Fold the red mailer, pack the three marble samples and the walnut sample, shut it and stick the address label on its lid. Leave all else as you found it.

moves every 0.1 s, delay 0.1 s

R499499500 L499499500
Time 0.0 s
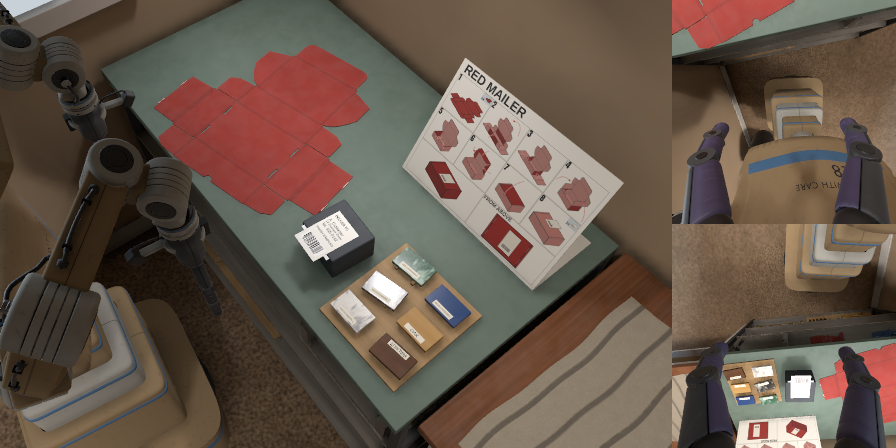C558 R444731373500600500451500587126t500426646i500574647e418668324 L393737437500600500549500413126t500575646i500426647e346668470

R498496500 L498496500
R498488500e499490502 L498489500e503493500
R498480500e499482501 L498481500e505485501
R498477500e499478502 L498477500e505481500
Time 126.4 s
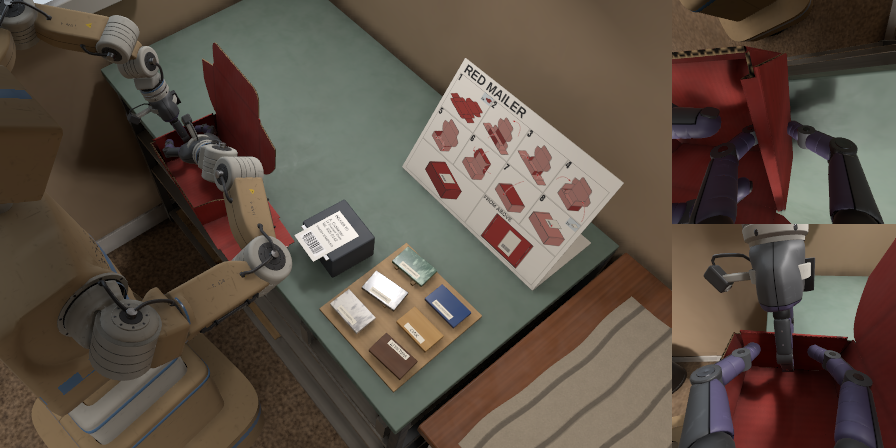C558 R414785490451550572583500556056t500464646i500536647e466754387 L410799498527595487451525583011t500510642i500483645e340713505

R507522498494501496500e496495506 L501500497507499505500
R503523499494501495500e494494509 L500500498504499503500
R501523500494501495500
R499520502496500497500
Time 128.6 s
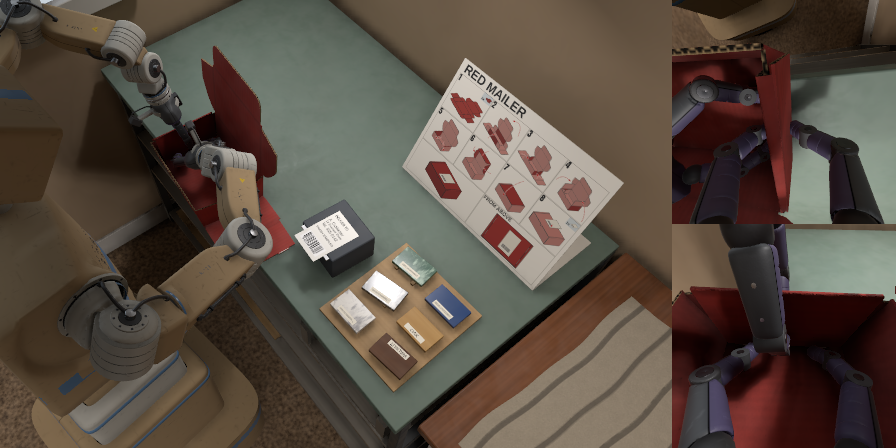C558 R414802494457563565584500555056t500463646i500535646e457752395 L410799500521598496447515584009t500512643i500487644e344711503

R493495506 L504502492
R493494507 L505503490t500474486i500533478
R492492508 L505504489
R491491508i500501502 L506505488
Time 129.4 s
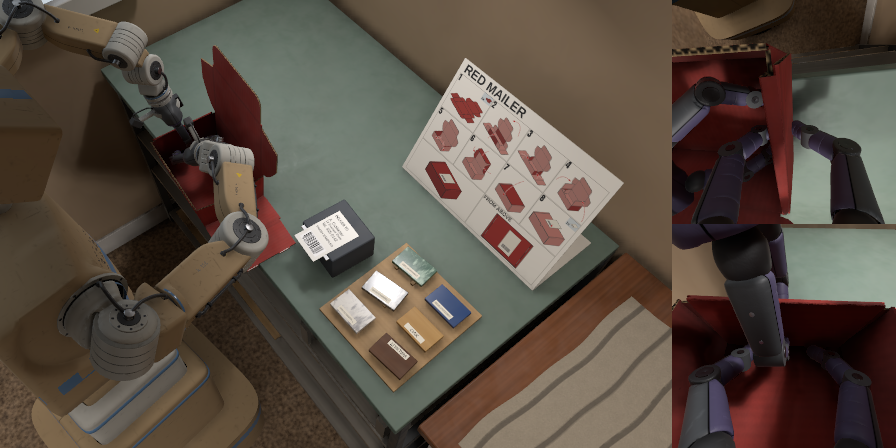C558 R413801496458564564584500555055t500463646i500535647e455750397 L410799499521598498447513584004t500514643i500493642e345711503

Ri500503501
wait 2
R492495506t500502500i500503501 L505503488500501500500
R493499506 L505502488502500502500
R494502505i500503501 L505501488503500503500e516496493
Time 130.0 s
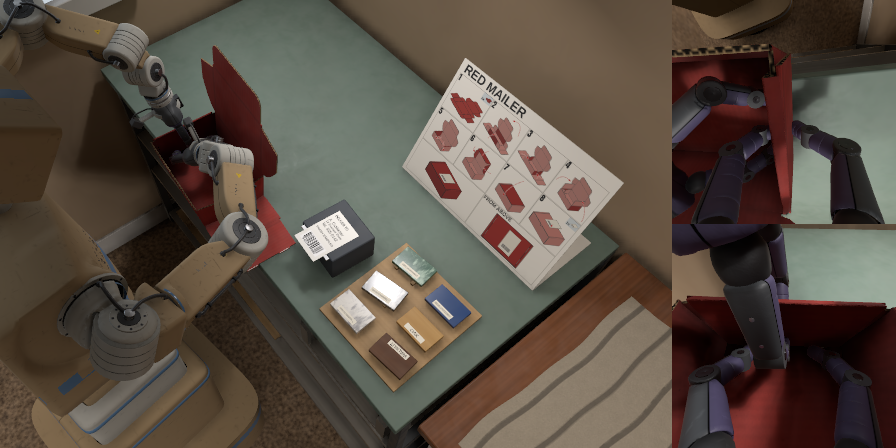C558 R413802496457563565584500555055t500464646i500535646e455751397 L410799499518598501446509584004t500514643i500494642e347710502

R494504504 L505501489503500503500
R495504501t500503501i500504502 L503500493501501501500
R497501498 L500499496t500472485
R500499495 L498498499
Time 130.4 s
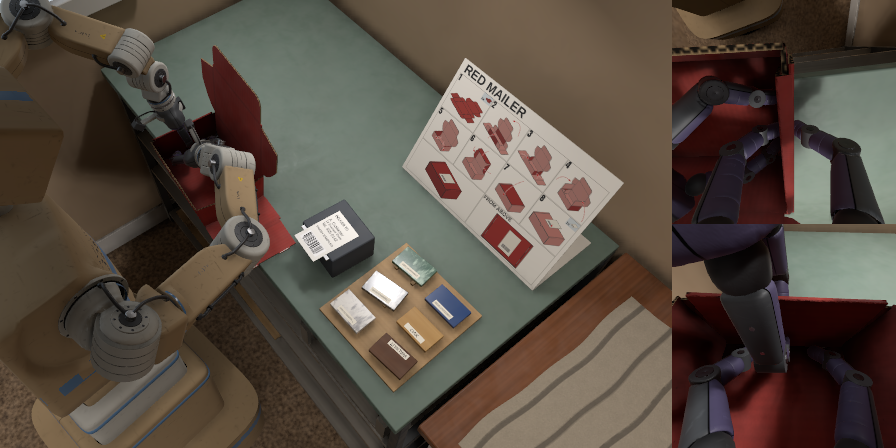C558 R413802496457562566583500555055t500465646i500536646e456752396 L410799499515599505445504584004t500514644i500494642e350708501

R503495493 L497498501i500527481
R505485490501500501500t500499500e512495494 Lt500476487i500530479
R504473489503500502500t500498500i500500499 Lt500478488i500532478
R502469492505500503500i500498499
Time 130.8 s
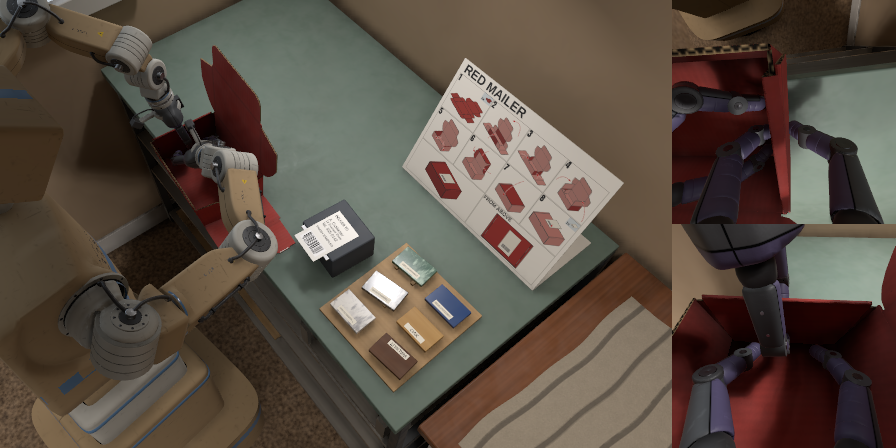C558 R415798493457561566584500555056t500466646i500538648e459752394 L410799500516599504446505584004t500511643i500490643e349708501

R498469497507499505500
R493469502508499506500i500498499
R490473506508500505500
R491484508505500503500
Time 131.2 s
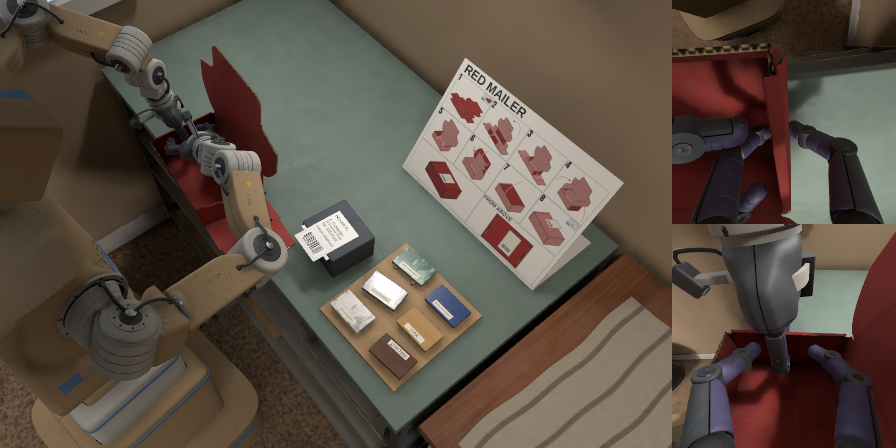C558 R413785493452551572583500555055t500464646i500536647e464752390 L410799500516599504446505584004t500511643i500490643e349708501

R492495508
R495499505
hold
hold
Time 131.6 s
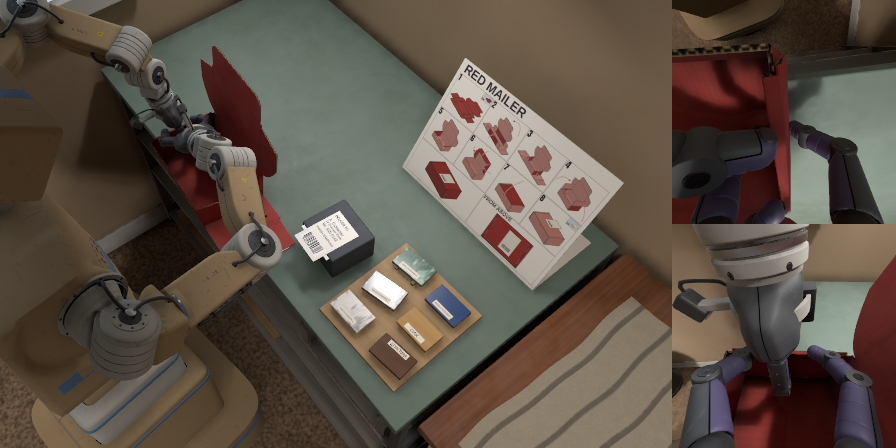C558 R410782497451548573583500555055t500464646i500535646e461752392 L410799500516599504446505584004t500511643i500490643e349708501

hold
R499502499
R499505501
R499507500
R500509499
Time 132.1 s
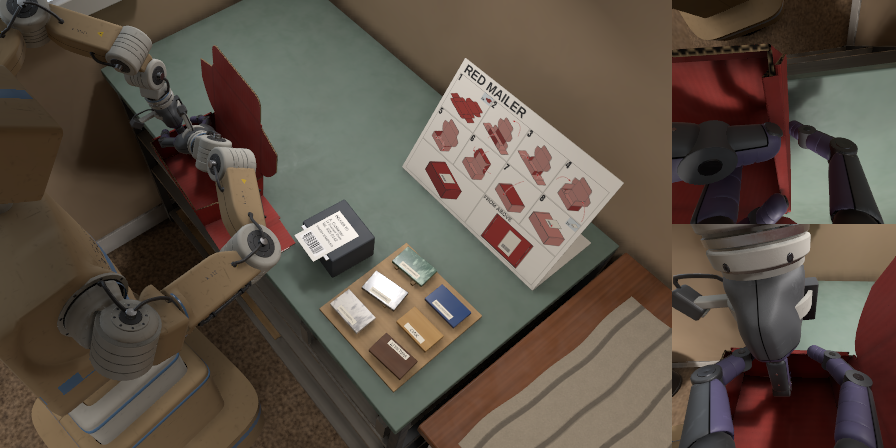C558 R410784497451548573583500555055t500464646i500535646e460752393 L410799500516599504446505584004t500511643i500490643e349708501

R500513498t500499500
R500517497 L500498499
R500520497i500501501 Li500532477
R501522497
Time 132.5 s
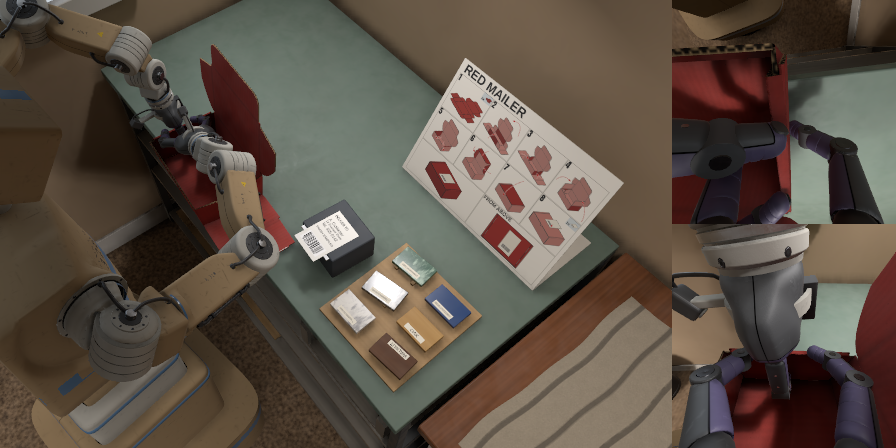C558 R410784497451545574583500555055t500464646i500535645e460754392 L409799500516599504446505584004t500511643i500490643e349708501

R501523497497500498500i500501502
hold
R500499500500500500500i500502502 L500499500
hold
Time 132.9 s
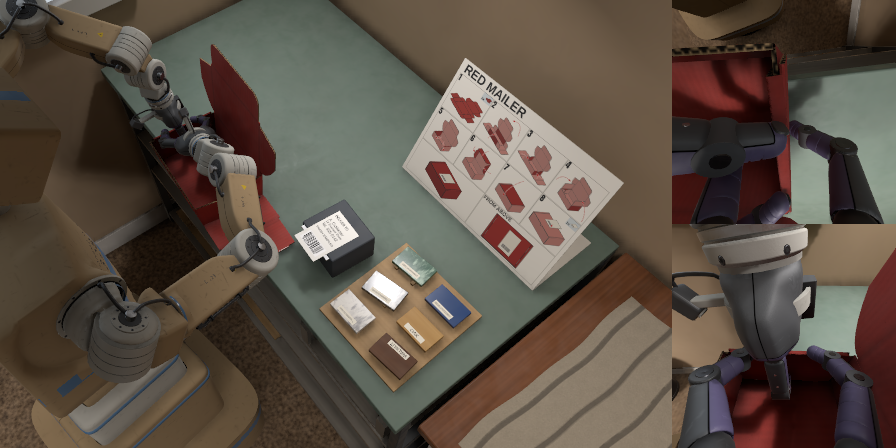C558 R410784498451543575584500555055t500463646i500534645e460755392 L409799500516599504446505584004t500511643i500491643e349709501

Ri500503502
hold
Ri500503501
Lt500480490i500528481
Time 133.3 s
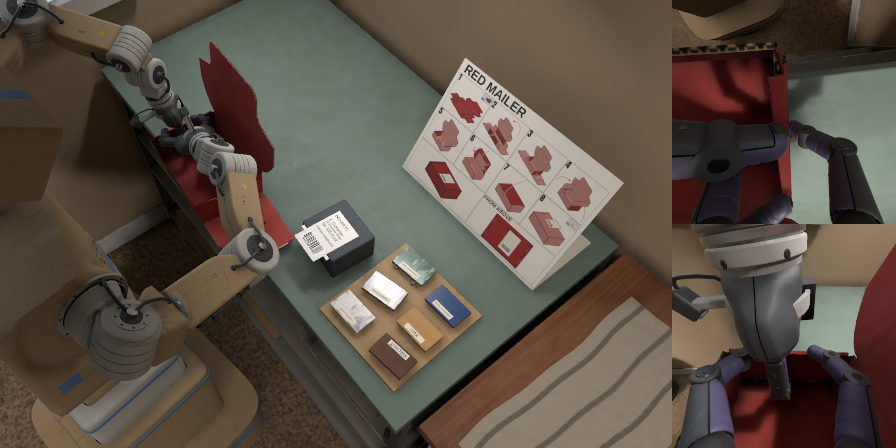C558 R410784498451543575584500555056t500463646i500535647e460755392 L410799500516599504446505584003t500511643i500491642e349708501

Lt500486494i500522487
Lt500491497i500514492
Lt500496499i500507496
Ri500503500 Lt500498500i500504498
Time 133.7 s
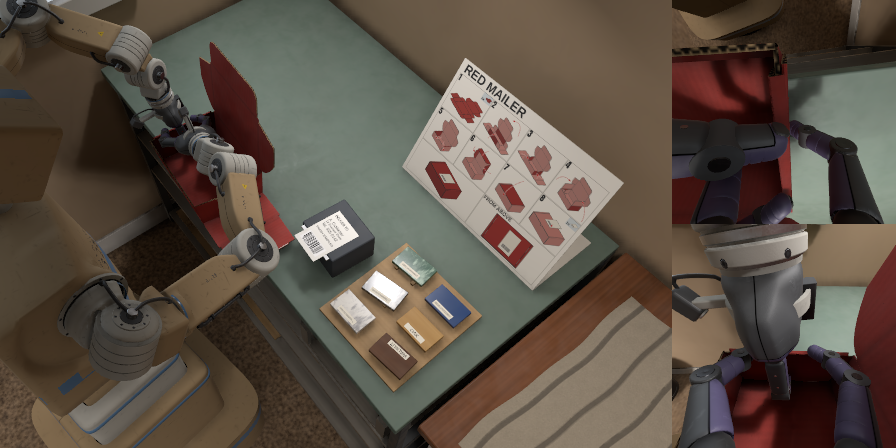C558 R410784498451543575584500555056t500464646i500536647e460755392 L410799500516599504446506584005t500512644i500491642e349708501

R500503498 Lt500499500i500502499
R500507497 L499500499t500501500i500501499
R501510496i500502500 Lt500497500i500504499
R502513496i500502500 Lt500497500
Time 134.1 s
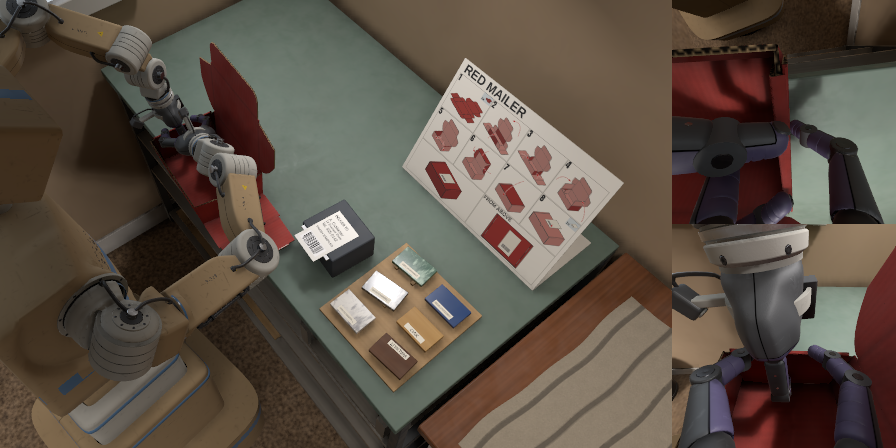C558 R410784498450543576584500555056t500464646i500536647e460755391 L410799500516599504446506584010t500514645i500487643e349708501

R502515496t500499500i500502500 Lt500498500i500504499
R501517497 Lt500498500i500504499
R501518497
Rt500499500 Li500503500
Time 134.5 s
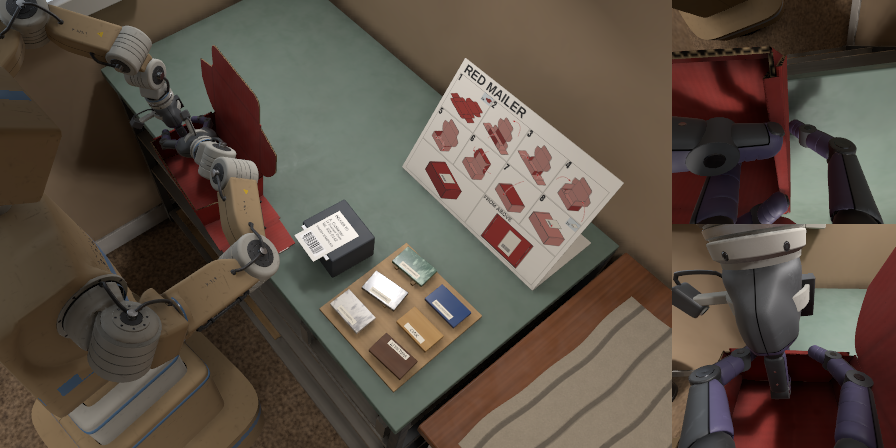C558 R410784497450541576584500555056t500464646i500536646e460757390 L409799500516599504446505584008t500513645i500488643e349708501

hold
Ri500502501 Lt500497500
hold
L499497499t500499500i500501500
L499495497t500501500i500499500
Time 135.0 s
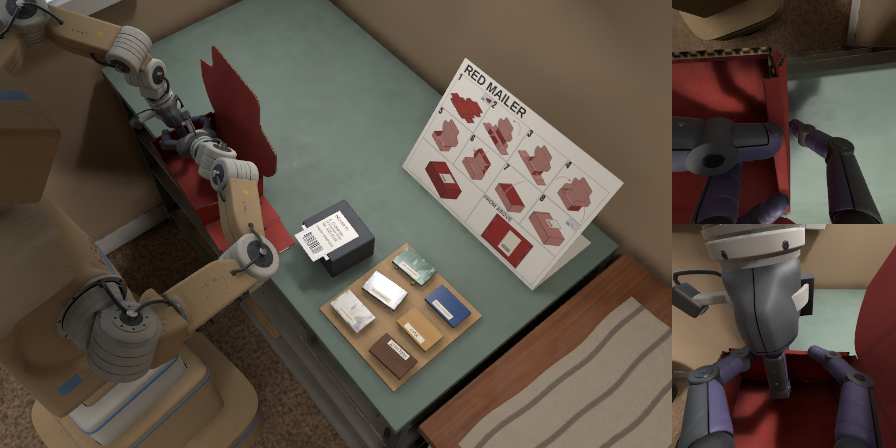C558 R410784497450540577584500555057t500463645i500536646e460757390 L409799500516599504446505584008t500512646i500488644e349709501

L498486497t500503499i500497499
Rt500500501i500502502 L498475498501500500500t500503499i500497499
L499469499t500502499
Ri500503502 L499467499501499501500
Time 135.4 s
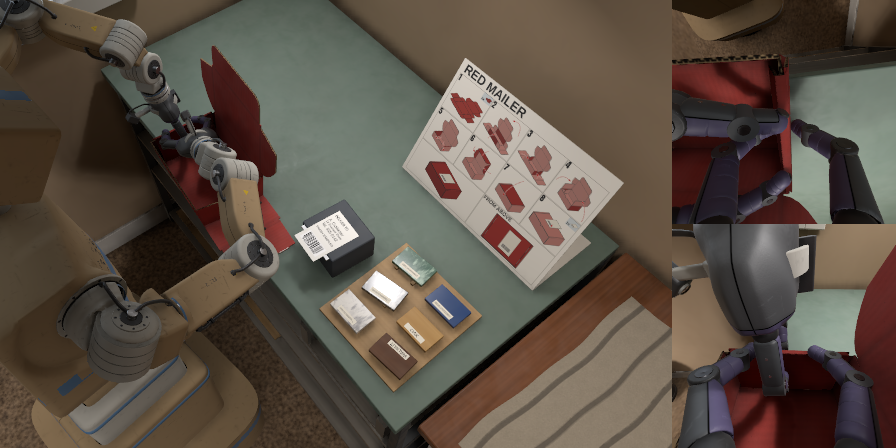C558 R410784497450540577584500555056t500463646i500536646e460757390 L409792499516599505446505584016t500516646i500484644e348705501

L498472500502499502500
L498480501502500502500t500503500i500500501
L499488501i500498502
L499495500i500497502
